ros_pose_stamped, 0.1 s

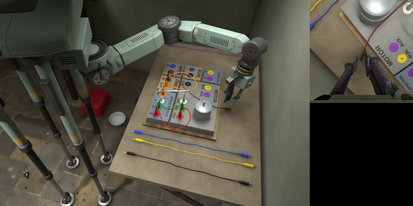R 775 -104 84, -16 -10 -98, -51 86 -1, 20. Base. Camera 405 -749 845, 5 65 -76, 100 -8 0
pose: {position: {x: 0.7754, y: -0.1036, z: 0.0844}, orientation: {x: 0.260, y: -0.961, z: 0.029, w: 0.090}}
gripper: {position: 0.0197}
base: {forward: 0.0000, left: 0.0000, turn_left: 0.000}

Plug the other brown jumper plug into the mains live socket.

pose: {position: {x: 0.7755, y: -0.1026, z: 0.0594}, orientation: {x: 0.257, y: -0.962, z: 0.022, w: 0.085}}
